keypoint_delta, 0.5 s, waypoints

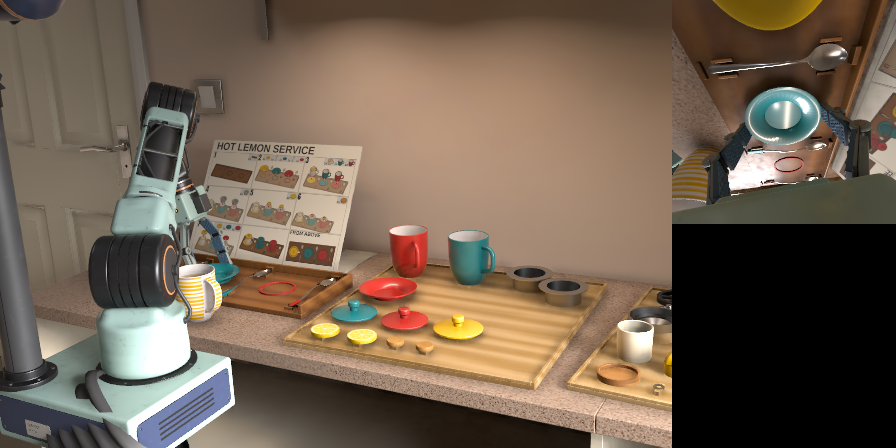R -305 579 1774, 29 95 -12, 36 0 93, 113. Base. Camera 1411, -2 27 96, 100 6 0

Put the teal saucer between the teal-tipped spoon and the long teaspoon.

R500502500496500488505500512 B500500500
